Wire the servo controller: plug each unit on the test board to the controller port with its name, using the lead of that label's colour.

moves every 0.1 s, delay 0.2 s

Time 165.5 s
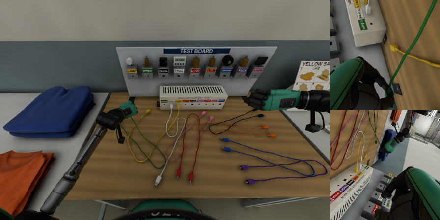C547 R589581345470538587407506465012t515528624i516566626m506544574r490540566l478539560e629536234 L449622362456560566414494449003t516466624i516441625m507455564r490457557l478458552e420602242 E500543

L548494488500516498500
L549496488500516498500
L549496488500516498500
L549497488500516498500
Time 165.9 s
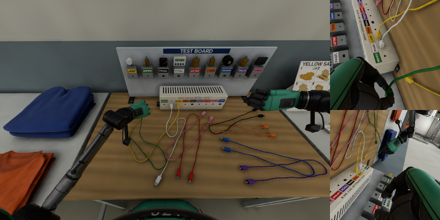C547 R589581345470538587407506465012t515528624i516566626m506544574r490540566l478539560e629536234 L470617357474561575405496470003t516466624i516441625m507455563r490457556l478458551e419601244 E500543

L547499492500515498500e508499514
L542503499500515498500e509498518
L532509511500512499500
L518515525
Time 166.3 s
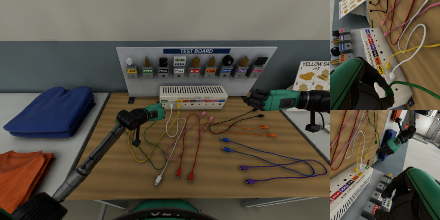C547 R589581345470538587407506465012t515528624i516566626m506544574r490540566l478539560e629536234 L491616353493561579400498492003t516466624i516441625m507455563r490457556l478458551e421601249 E500543

L507519532
L501519531
L499517527
L499515521
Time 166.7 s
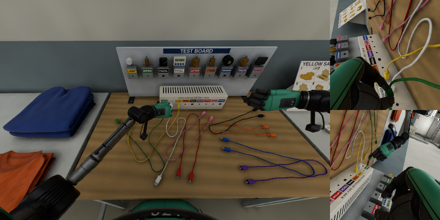C547 R589581345470538587407506465012t515528624i516566626m506544574r490540566l478539560e629536234 L499623364499561579400498500003t516466624i516441625m507455563r490457556l478458551e426598259 E500543

L499510513
L499504505
hold
hold
